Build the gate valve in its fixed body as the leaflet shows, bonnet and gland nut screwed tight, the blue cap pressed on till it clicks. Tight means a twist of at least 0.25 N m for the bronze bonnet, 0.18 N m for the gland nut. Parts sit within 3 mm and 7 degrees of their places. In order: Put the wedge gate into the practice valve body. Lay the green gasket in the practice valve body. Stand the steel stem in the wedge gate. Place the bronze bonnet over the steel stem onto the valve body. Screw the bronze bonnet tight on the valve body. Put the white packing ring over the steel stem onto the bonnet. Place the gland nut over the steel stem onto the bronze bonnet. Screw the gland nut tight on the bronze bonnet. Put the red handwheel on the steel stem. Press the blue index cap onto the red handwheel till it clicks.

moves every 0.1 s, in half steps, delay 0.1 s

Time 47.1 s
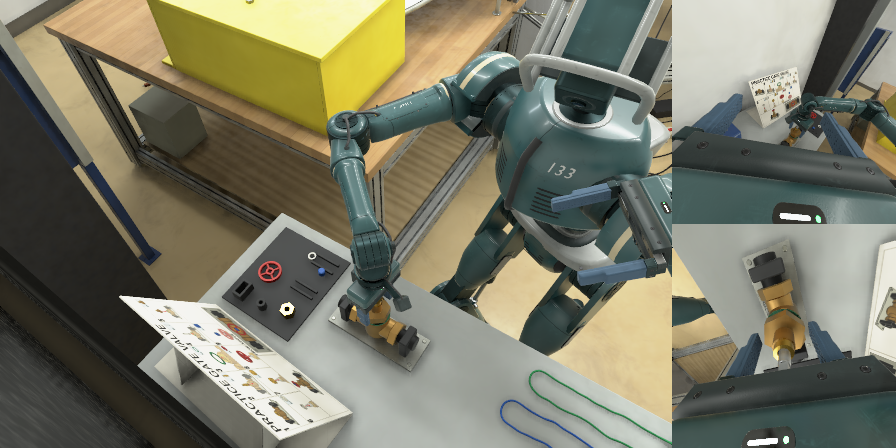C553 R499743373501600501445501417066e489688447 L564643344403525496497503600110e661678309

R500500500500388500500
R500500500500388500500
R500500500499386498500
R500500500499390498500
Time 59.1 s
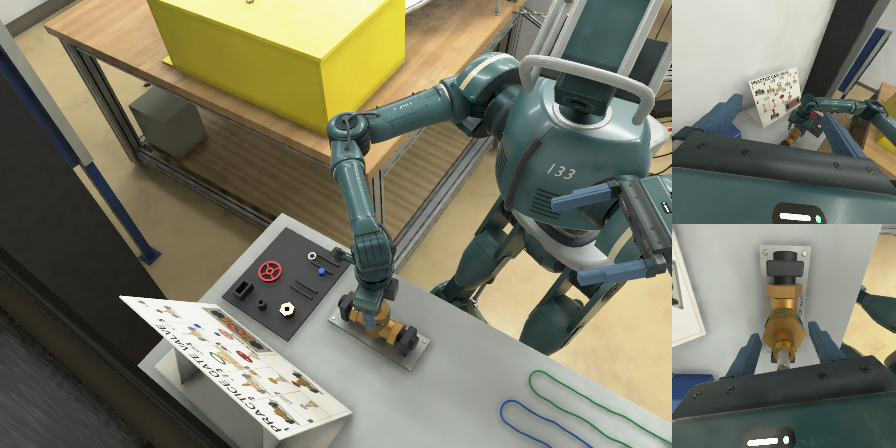C553 R499744373500600501516499599066e489689447 L564643344403525496497503600110e661678309

R500500500499386498500
R500500500498386501500
R500500500498388501500
R500500500500388500500
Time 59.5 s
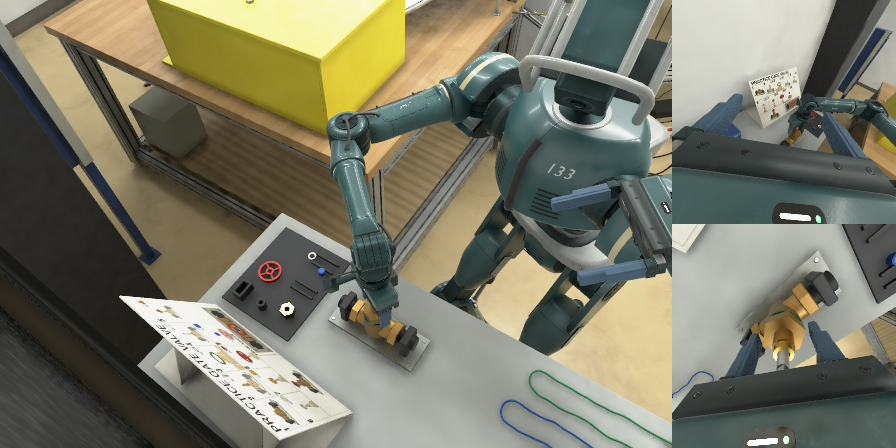C553 R499744373501600500437500578066e489689447 L564643344403525496497503600110e661678309

R500500500500386500500
R500500500500386500500
R500500500499386498500
R500500500499388498500
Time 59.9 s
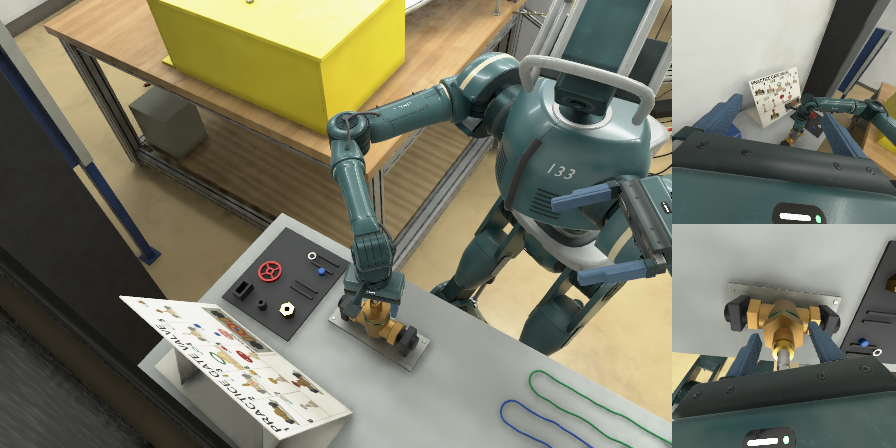C553 R499744373500600501401500516066e489689447 L564643344403525496497503600110e661678309

R500500500498388501500
R500500500498386501500
R500500500500386500500
R500500500500388500500
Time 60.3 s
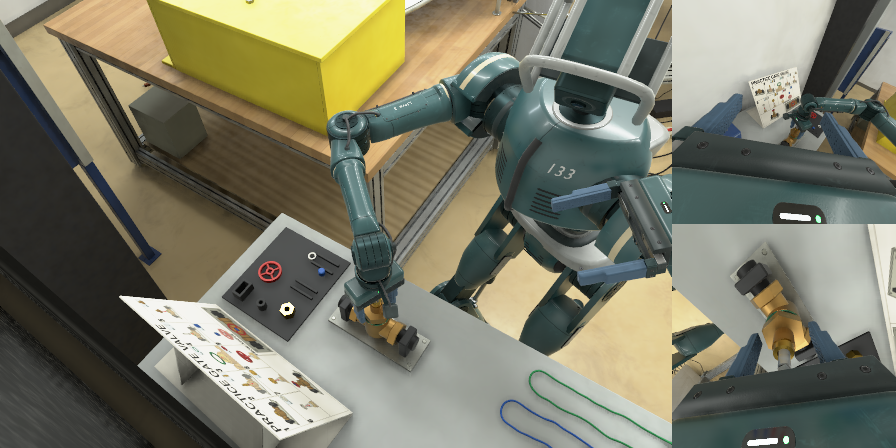C553 R499744373500600501429501430066e489688447 L564643344403525496497503600110e661678309

R500500500499388498500
R500500500499386498500
R500500500500386500500
R500500500498388501500
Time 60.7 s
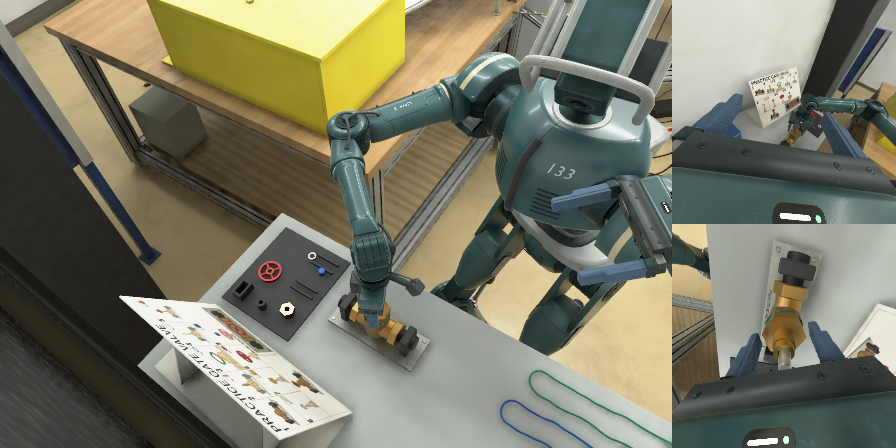C553 R499744373501600501494501400066e489688447 L564643344403525496497503600110e661678309

R500500500500388500500
R500500500500390500500
R500500500500408500500
R500500500500432500500
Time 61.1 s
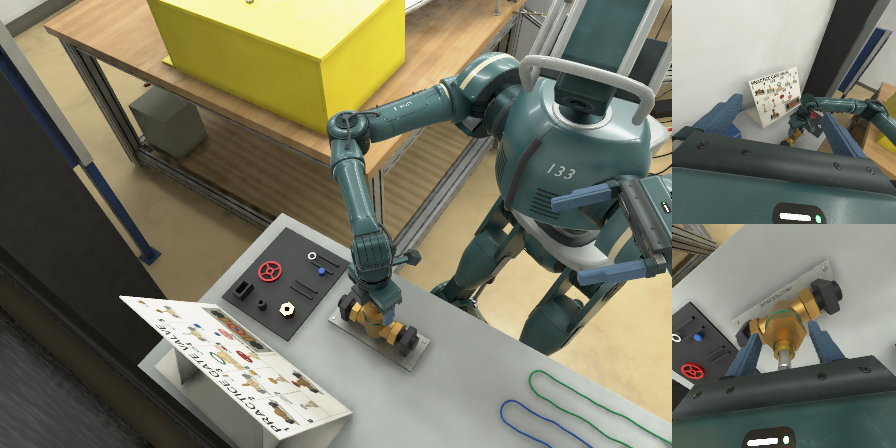C553 R499744373501600501568500426066e489688447 L564643344403525496497503600110e661678309

R500500500500462500500
hold
R500500500500498500500
R500500500500500500475
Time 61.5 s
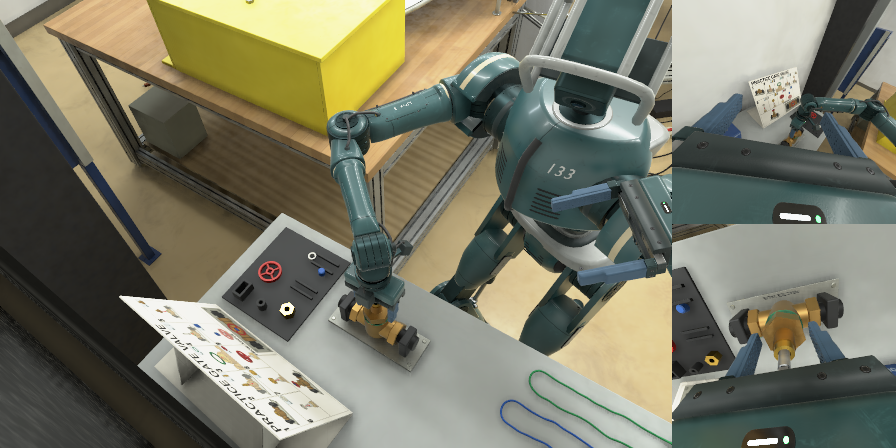C553 R499744373501600501583500445066e489688447 L564643344403525496497503600110e661678309

hold
hold
hold
hold
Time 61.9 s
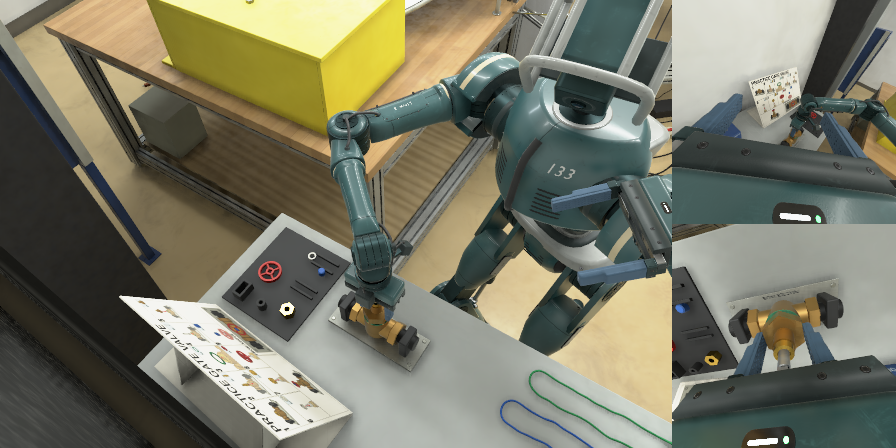C553 R499744373501600501583500445051e489688447 L564643344403525496497503600110e661678309

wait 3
R500500500500544500500
R498500501500588500500
R498500501500606500500
R498500501500608500500
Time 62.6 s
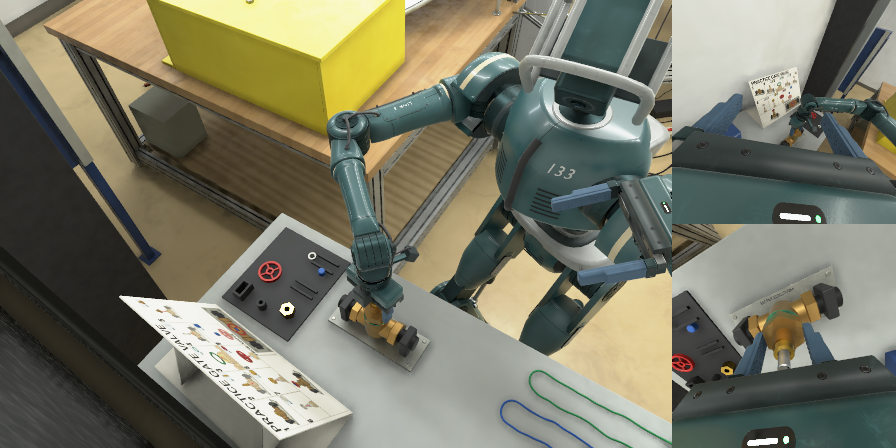C553 R499744373501600500554500416051e489688447 L564643344403525496497503600110e661678309

R500500500502608499500e500492500
R500500500502608499500
R500500500502608499500
R498500501502608499500
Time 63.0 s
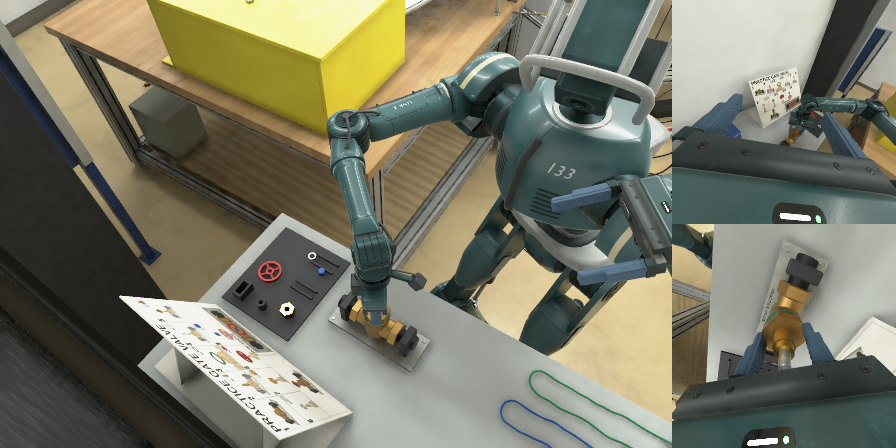C553 R499744373501600500478500402051e489688447 L564643344403525496497503600110e661678309

R498500501502608499500
R498500501502608499500
R500500500502608499500
R500500500502608499500
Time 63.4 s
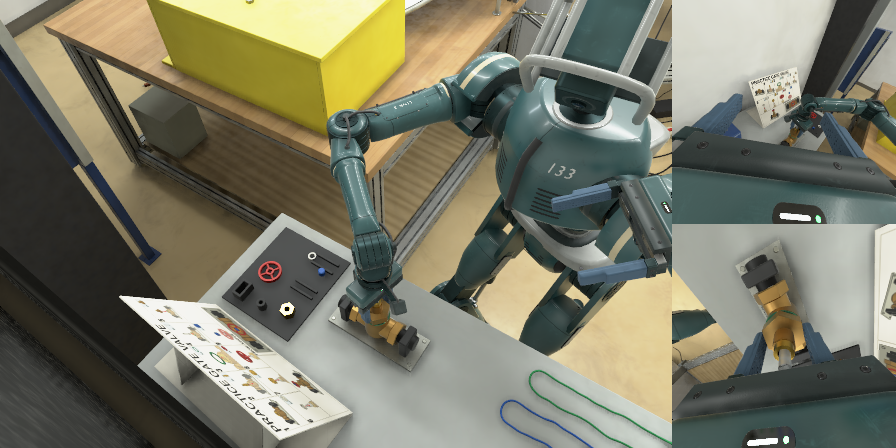C553 R499744373500600500421500439051e489688447 L564643344403525496497503600110e661678309

R500500500502608499500
R498500501502608499500
R498500501501608497500
R498500501501608497500
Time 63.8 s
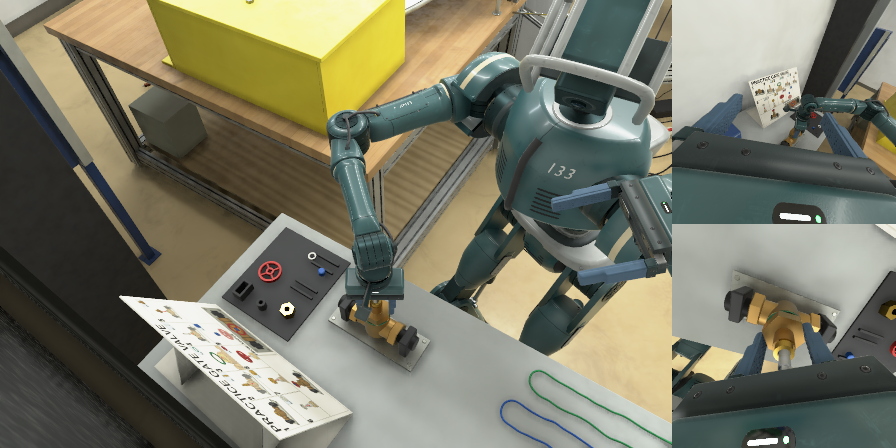C553 R499744373500600500401500514051e489688447 L564643344403525496497503600110e661678309

R500500500501608497500
R500500500501608497500
R498500501502608499500
R498500501500604500500
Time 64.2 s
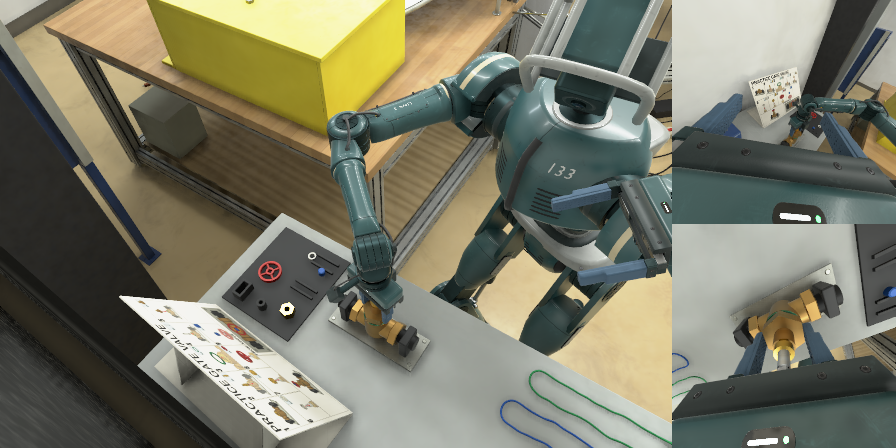C553 R499744373500600501449500586051e489689447 L564643344403525496497503600110e661678309

R498500501500580500500
R498500501500552500500
R498500501500532500500
R498500501500522500500
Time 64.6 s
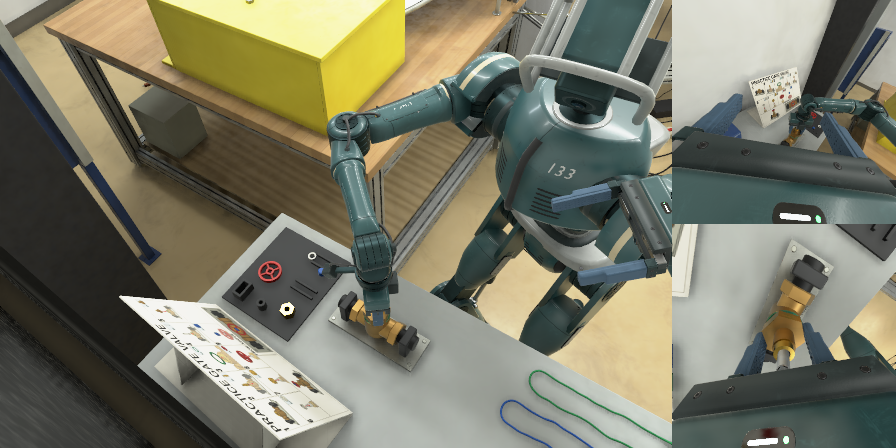C553 R499744373501600500498500600051e489689447 L564643344403525496497503600110e661678309

R498500501500516500500
R498500501500512500500
hold
hold
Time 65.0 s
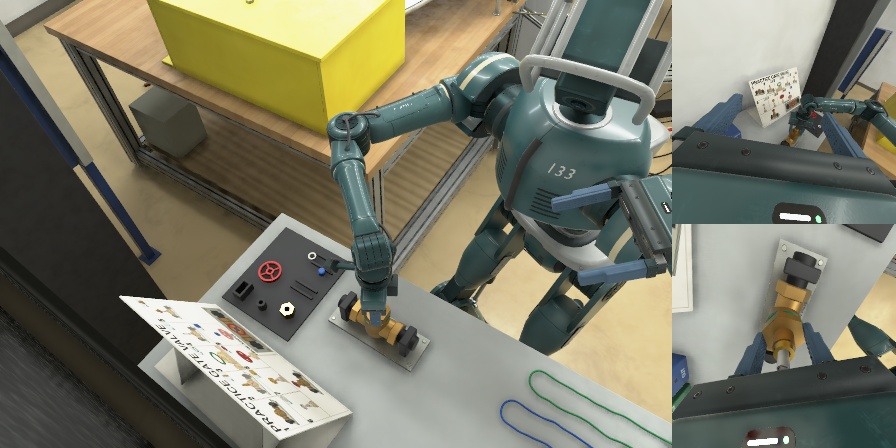C553 R499744373501600500508500600051e489689447 L564643344403525496497503600110e661678309

R498500501500506500500
R498500501500508500500
hold
hold
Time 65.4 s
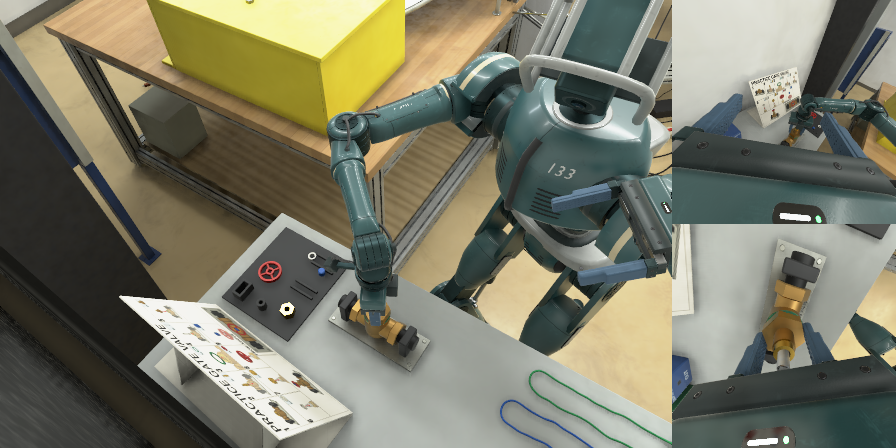C553 R499744373501600500511500599051e489689447 L564643344403525496497503600110e661678309

R498500501500502500514
R498500501500502500512
hold
R502500499
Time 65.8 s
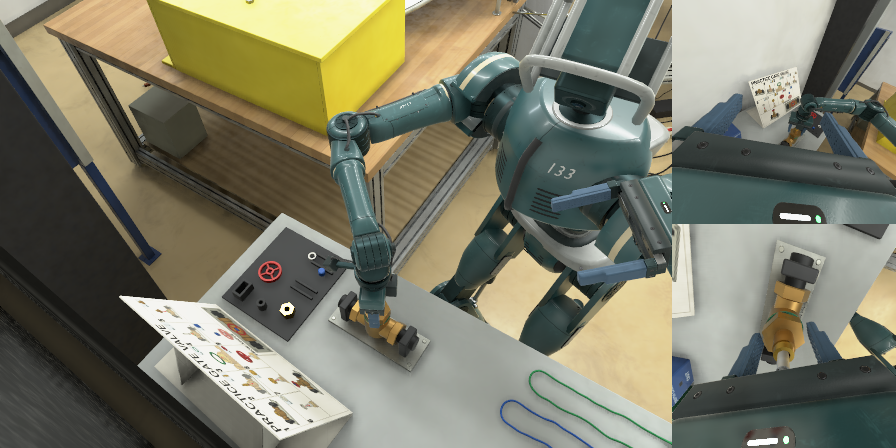C553 R499744373501600500511500599063e489689447 L564643344403525496497503600110e661678309

hold
hold
hold
R498468501497492508500
R496436500493482514500
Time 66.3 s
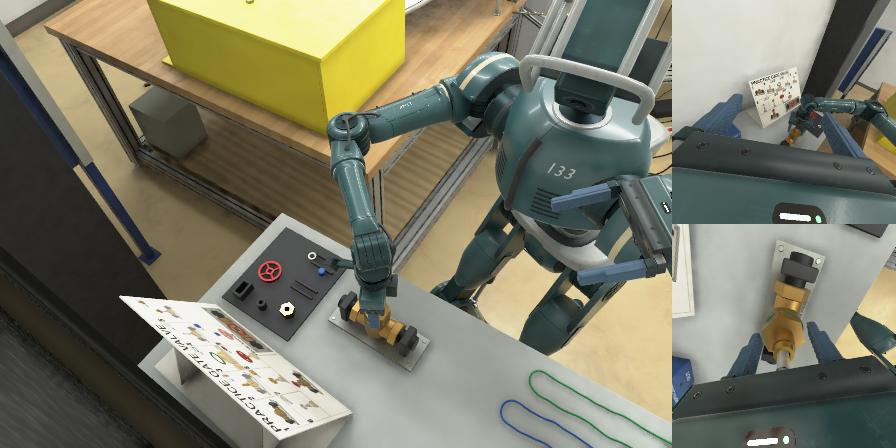C553 R499744373500600500511500599063e489689447 L564643344403525496497503600110e661678309

R494418500490474519500
R491420504491472521474
R486428508489472522500
R481440518489472522500
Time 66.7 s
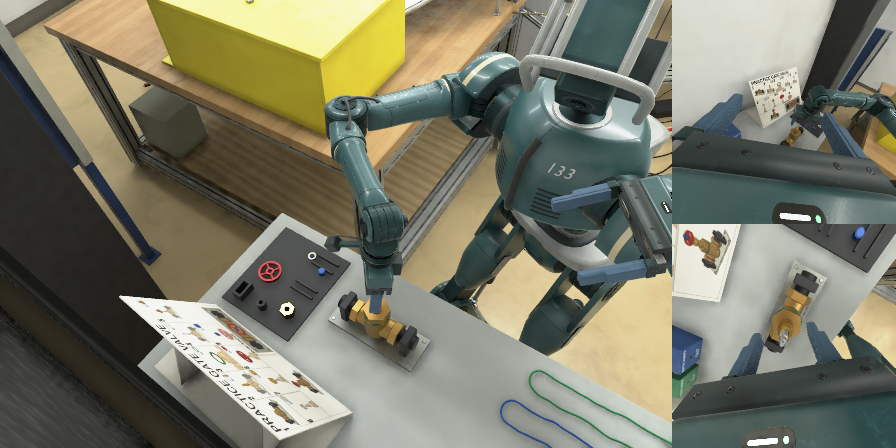C553 R497725374485598490489508599052e487678452 L564643344403525496497503600110e661678309

R470458538489472522500
R458478557489472522500
R450504569489472522500
R450524569489474522500
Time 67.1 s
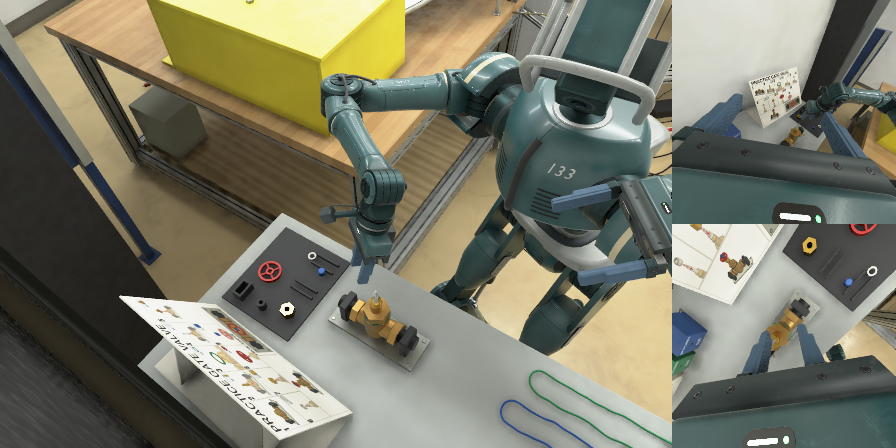C553 R490719382474594479470513594037e485676463 L564643344403525496497503600110e661678309

R453538566491474521500
R457542560489472522500
R458548557489470522500
R459554559489470522500e527528606
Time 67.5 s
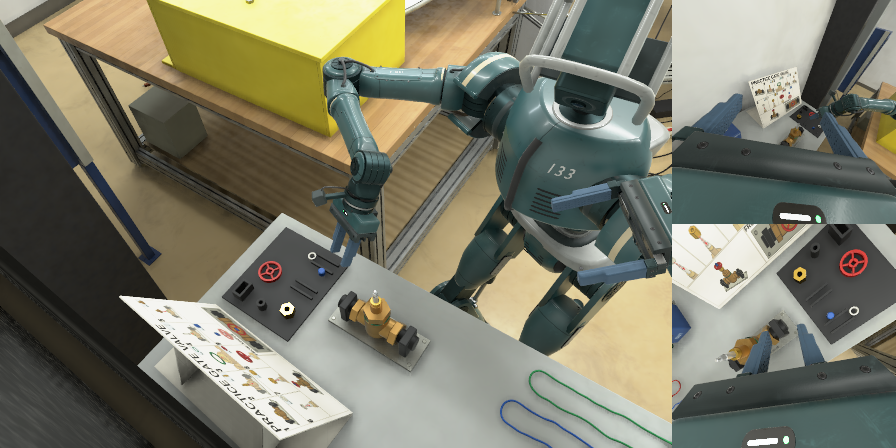C553 R480727396465587465449513585037e485682486 L564643344403525496497503600110e661678309

R459558559489472522500
R460558561487472522500
R460558561488470524500
R459556559488470524500
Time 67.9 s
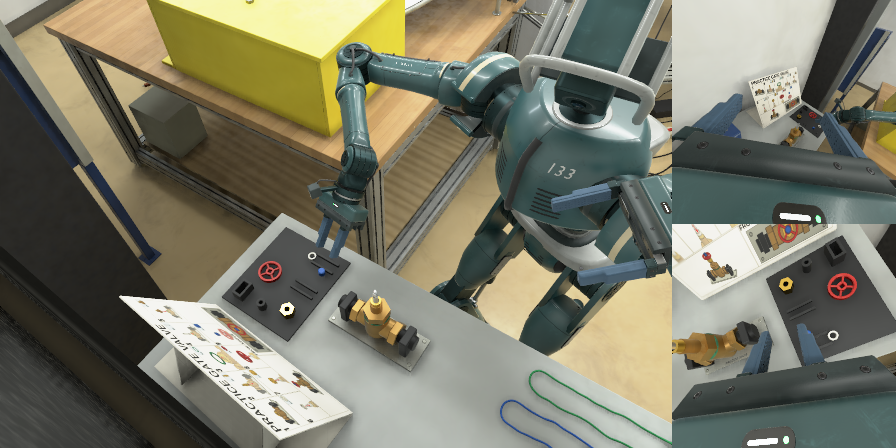C553 R470741411460576448428509568037e496690514 L564643344403525496497503600110e661678309

R463552553487472522500
R467548547489472522500
R472544543492478518500
R476540537494484511500
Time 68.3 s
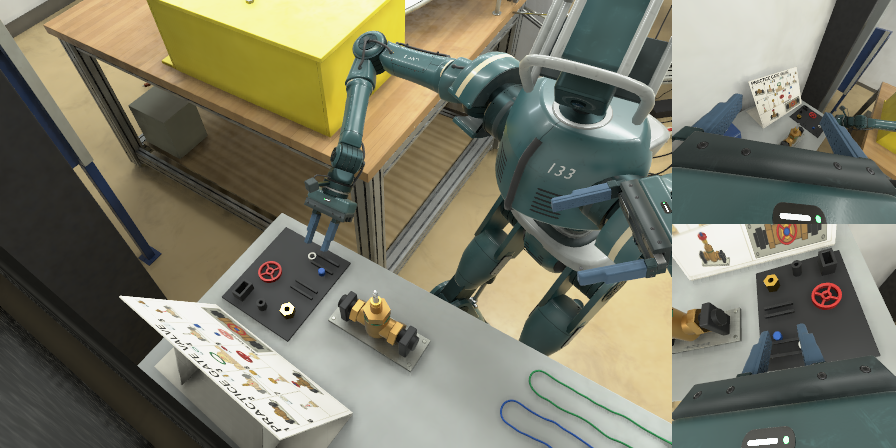C553 R462752421461565435415501552037e505692525 L564643344403525496497503600110e661678309

R485540523496492506500
R492536512
R499522503
hold
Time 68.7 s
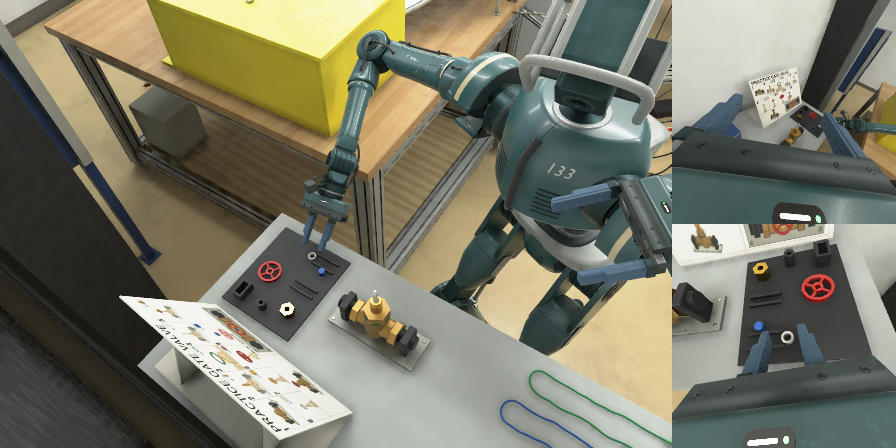C553 R460759425462563433413500549037e506694526 L564643344403525496497503600110e661678309

hold
R500500500
R499502498
R496514495500498500500
R494526490
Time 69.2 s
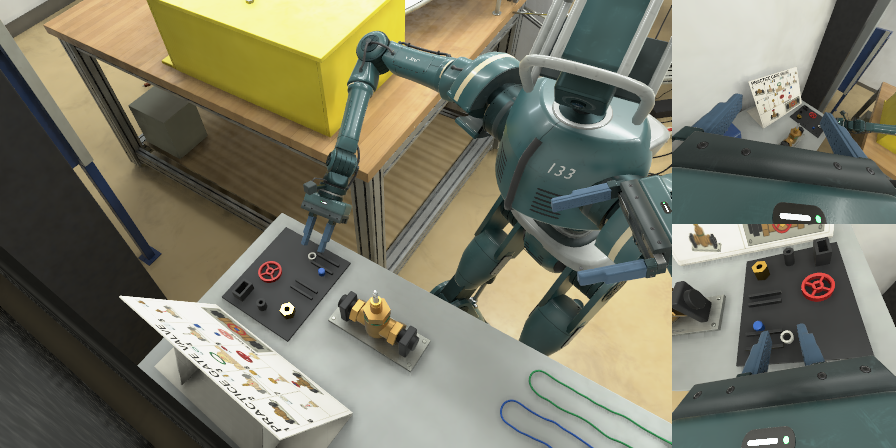C553 R460760424462563432413500549037e505695526 L564643344403525496497503600110e661678309

R493532488
R493526488e486510482
R495516493
hold
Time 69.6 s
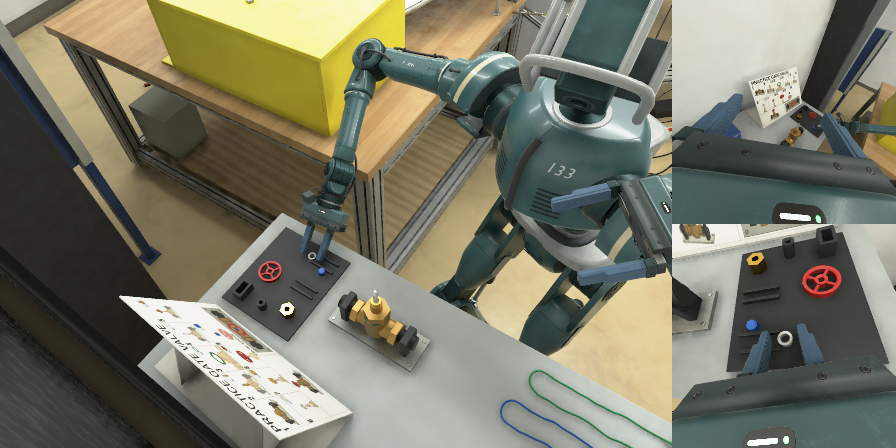C553 R459765422462563432412500548037e503697522 L564643344403525496497503600110e661678309

hold
R501500502500500500476
hold
hold
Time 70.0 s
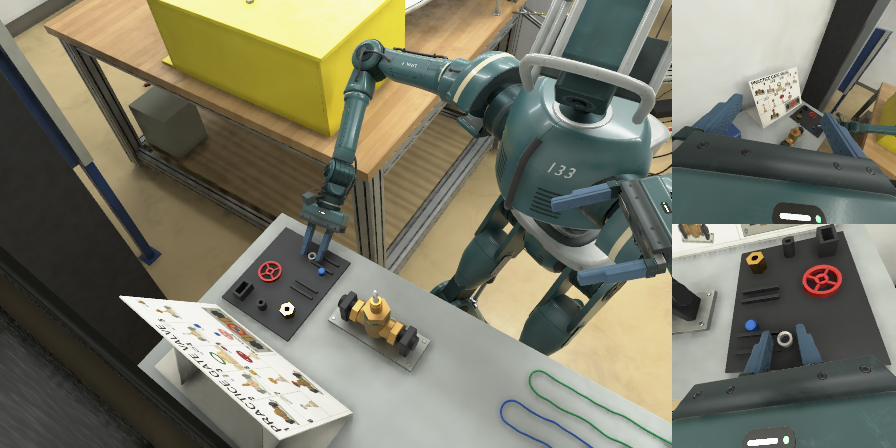C553 R459766422462563432412500548024e503697522 L564643344403525496497503600110e661678309

hold
hold
hold
R500500500500500500492
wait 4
R506476493
R514452481
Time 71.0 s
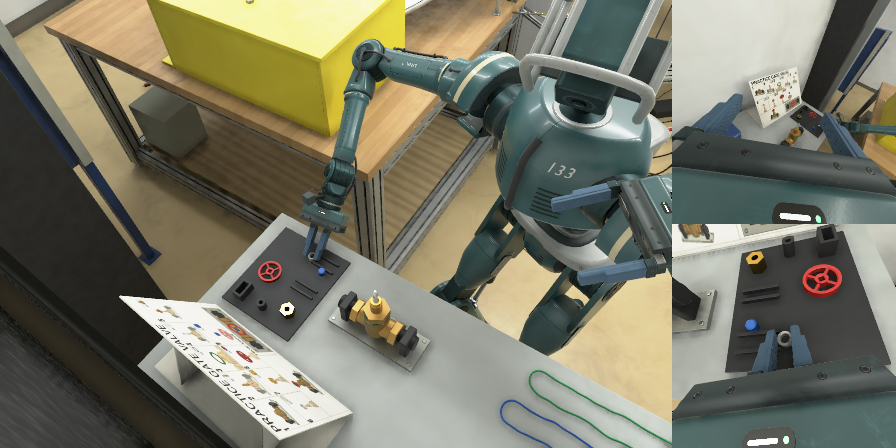C553 R459766422462563432412500548019e503697522 L564643344403525496497503600110e661678309

R530438462500502500500
R543436444
R550438435
R551438433e470494462
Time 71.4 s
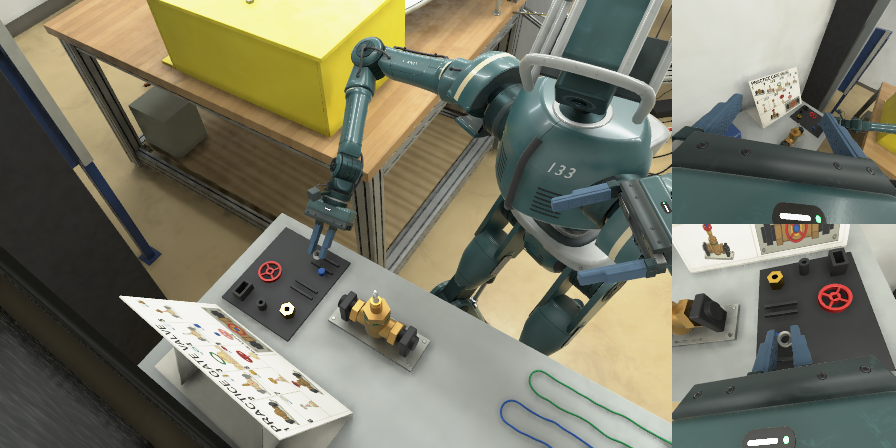C553 R465754415462563433413500549019e502695521 L564643344403525496497503600110e661678309

R551438433500502500500
R551440433
R551440433
R551438433
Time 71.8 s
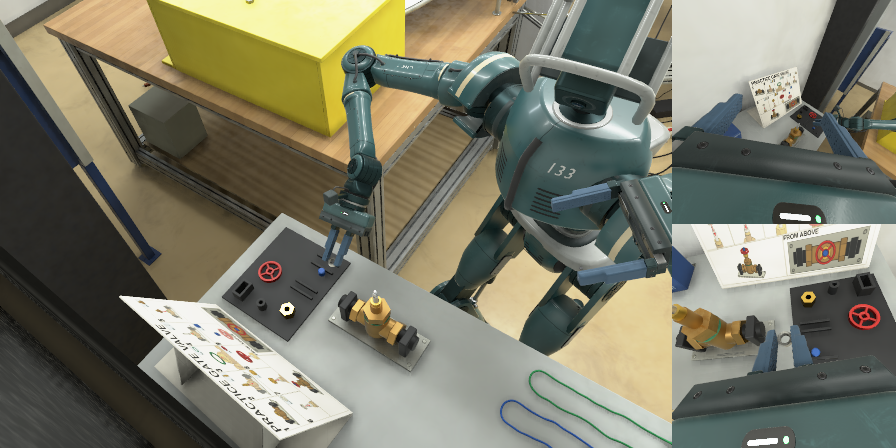C553 R477739399461563433414500550019e493695508 L564643344403525496497503600110e661678309

R551440433e465486422
R551440433500502500500e466480414
R551440433e471476406
R551442434e478472406
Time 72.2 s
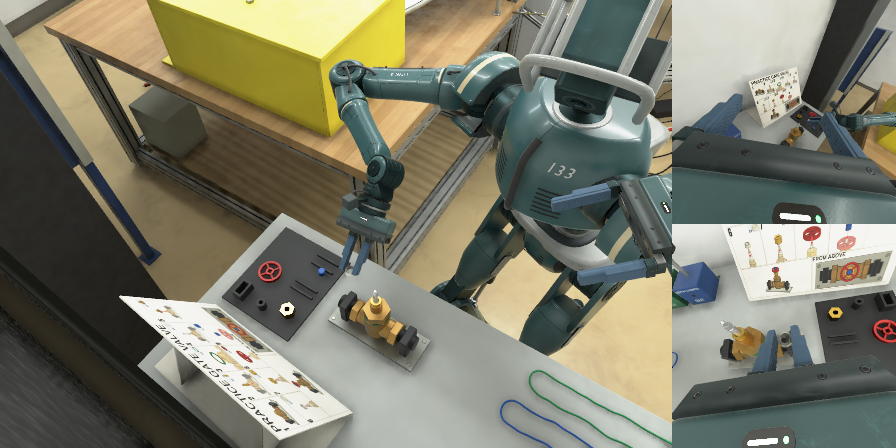C553 R488726384460563433414500551019e486691490 L564643344403525496497503600110e661678309

R547450439
R540464448498502501500
R525494466
R510520487
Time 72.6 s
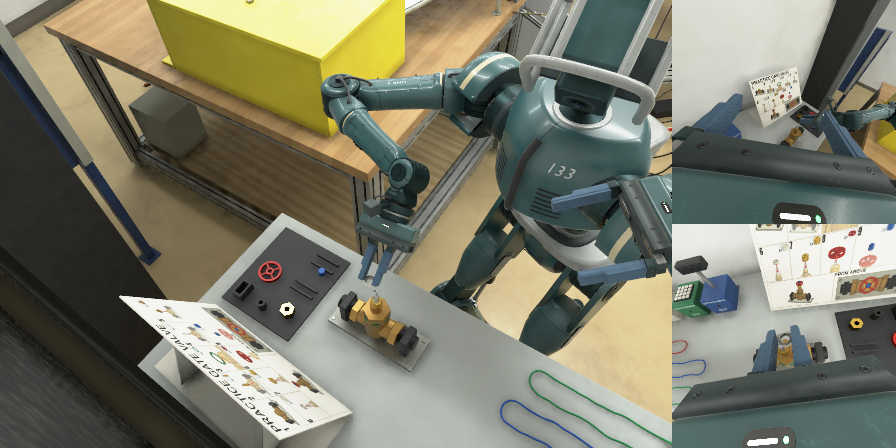C553 R497717373460563434414500552019e484687476 L564643344403525496497503600110e661677309

R501522497
hold
hold
hold
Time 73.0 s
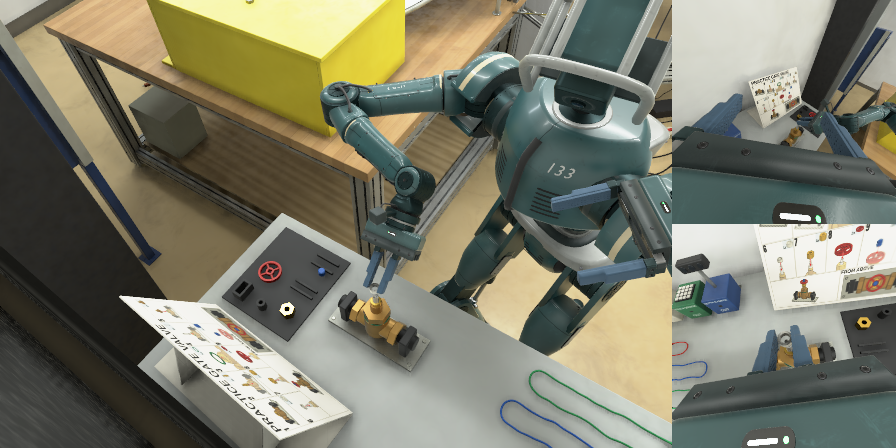C553 R498720371460563433415500552019e484690474 L564643344403525496497503600110e661678309

hold
R498502501
R500506500
R500510500
R500510500
